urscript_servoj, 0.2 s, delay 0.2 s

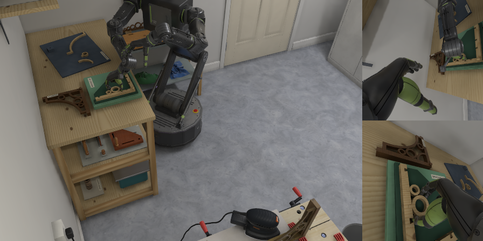R joints 84 -8 -99 49 62 -103 127, 574 -17 55, 0 0 -100, 34 -94 0, 51, tips 15 12 124, 24 78 125, 6 78 125, -10 41 64, -21 40 58. L joints 92 34 -48 60 100 -88 -66, 612 196 361, 40 -13 -91, -1 99 -14, 96, tips 15 12 123, 21 -106 124, 4 -106 125, -13 -107 122, -28 -104 102. Torso joints 382. Base. Camera 1728 1132 1370, -61 -36 -71, -52 86 0
servoj([1.4632, -0.1376, -1.7313, 0.8556, 1.0749, -1.7924, 2.2158]) # right
rq_move(120) # right
set_thumb([0.015, 0.012, 0.124]) # right
set_index([0.024, 0.078, 0.125]) # right
set_middle([0.006, 0.078, 0.125]) # right
set_ring([-0.010, 0.041, 0.064]) # right
set_little([-0.021, 0.040, 0.058]) # right
servoj([1.5973, 0.5912, -0.8357, 1.0529, 1.7465, -1.5281, -1.1551]) # left
rq_move(0) # left
set_thumb([0.015, 0.012, 0.123]) # left
set_index([0.021, -0.106, 0.124]) # left
set_middle([0.004, -0.106, 0.125]) # left
set_ring([-0.013, -0.107, 0.122]) # left
set_little([-0.028, -0.104, 0.102]) # left
set_torso([0.382])
set_base([0.000, 0.000, 0.0000])

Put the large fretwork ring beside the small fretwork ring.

rq_move(90) # right
set_thumb([0.015, 0.006, 0.124]) # right
set_index([0.024, 0.083, 0.125]) # right
set_middle([0.006, 0.082, 0.125]) # right
set_base([0.000, 0.000, 0.0001])
